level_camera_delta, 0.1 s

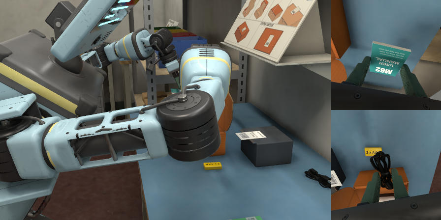R 87 356 859, -3 99 17, -96 2 -28, 23. L 56 352 1278, 37 93 1, -8 2 100, 60. Base. Camera 474, -1 32 95, 100 3 0

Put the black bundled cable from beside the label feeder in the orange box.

R482500548501505500496 L476499472505501503496 B500500500
